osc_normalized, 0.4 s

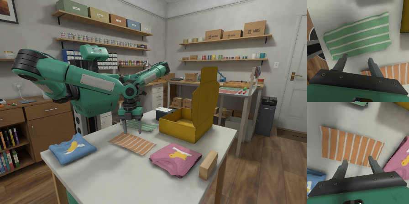R 599 -132 80, 4 5 -100, 87 50 6, 64. L 454 19 76, -3 5 -100, 95 -31 -5, 64. Base. Camera 1094 -590 401, -60 76 -25, 78 62 0

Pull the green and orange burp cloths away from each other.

[-0.084, 0.059, -0.029, -0.033, 0.027, -0.394, -0.24, -0.016, 0.215, -0.028, -0.036, -0.036, 0.407, -0.24, 0.000, 0.000, 0.000]
